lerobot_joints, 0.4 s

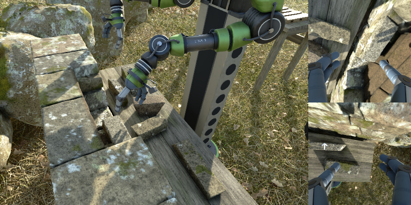R joints 38 -20 113 29 -107 38, 324 -333 929, 28 -13 -95, 22 -96 19, 94, tips 0 -56 145, 12 55 147, -12 54 147. L joints -24 -21 102 -45 -43 -109, 415 139 886, 26 -6 -96, 91 36 22, 95, tips 0 57 145, 12 -56 147, -12 -55 147. Torso joints 799. Base. Camera 620 675 1389, -38 -65 -65, -88 46 5
{"right_j1.pos": 37.7, "right_j2.pos": -20.4, "right_j3.pos": 113.2, "right_j4.pos": 28.5, "right_j5.pos": -107.4, "right_j6.pos": 38.1, "right_grip.pos": 74, "right_thumb_x.pos": 0.0, "right_thumb_y.pos": -56.4, "right_thumb_z.pos": 145.1, "right_index_x.pos": 11.5, "right_index_y.pos": 54.6, "right_index_z.pos": 146.8, "right_middle_x.pos": -11.5, "right_middle_y.pos": 54.5, "right_middle_z.pos": 146.9, "left_j1.pos": -23.7, "left_j2.pos": -21.0, "left_j3.pos": 101.8, "left_j4.pos": -44.9, "left_j5.pos": -43.0, "left_j6.pos": -109.3, "left_grip.pos": 76, "left_thumb_x.pos": 0.0, "left_thumb_y.pos": 57.1, "left_thumb_z.pos": 145.3, "left_index_x.pos": 11.5, "left_index_y.pos": -55.6, "left_index_z.pos": 146.9, "left_middle_x.pos": -11.5, "left_middle_y.pos": -55.1, "left_middle_z.pos": 146.8, "t1.pos": 798.8, "forward.pos": 0.0, "left.pos": 0.0, "turn_left.pos": 0.0}

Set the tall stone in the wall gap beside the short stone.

{"right_j1.pos": 37.7, "right_j2.pos": -20.4, "right_j3.pos": 113.2, "right_j4.pos": 28.5, "right_j5.pos": -107.4, "right_j6.pos": 38.1, "right_grip.pos": 74, "right_thumb_x.pos": 0.0, "right_thumb_y.pos": -56.4, "right_thumb_z.pos": 145.1, "right_index_x.pos": 11.5, "right_index_y.pos": 55.0, "right_index_z.pos": 146.6, "right_middle_x.pos": -11.5, "right_middle_y.pos": 55.0, "right_middle_z.pos": 146.6, "left_j1.pos": -49.4, "left_j2.pos": -24.3, "left_j3.pos": 101.9, "left_j4.pos": -48.8, "left_j5.pos": -72.0, "left_j6.pos": -65.8, "left_grip.pos": 76, "left_thumb_x.pos": 0.0, "left_thumb_y.pos": 57.1, "left_thumb_z.pos": 145.2, "left_index_x.pos": 11.5, "left_index_y.pos": -55.9, "left_index_z.pos": 146.9, "left_middle_x.pos": -11.5, "left_middle_y.pos": -55.5, "left_middle_z.pos": 146.8, "t1.pos": 798.8, "forward.pos": 0.0, "left.pos": 0.2, "turn_left.pos": 0.0}
